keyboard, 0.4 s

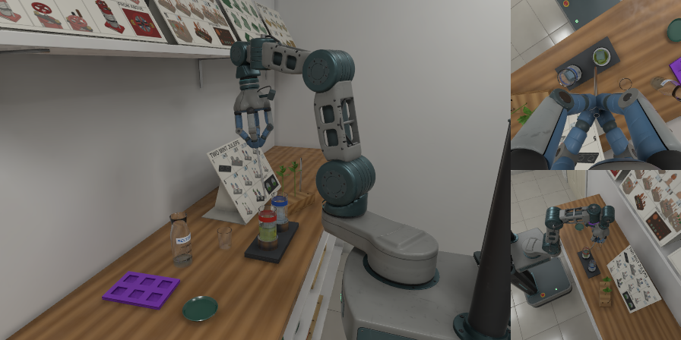R -2 223 976, 10 99 -12, -99 11 11, 2, tips 0 -10 157, 11 0 157, 0 11 157, -10 0 157. Base. Camera 564, -1 31 95, 100 2 0

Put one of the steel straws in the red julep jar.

> a9 f1 s10 q1 x2
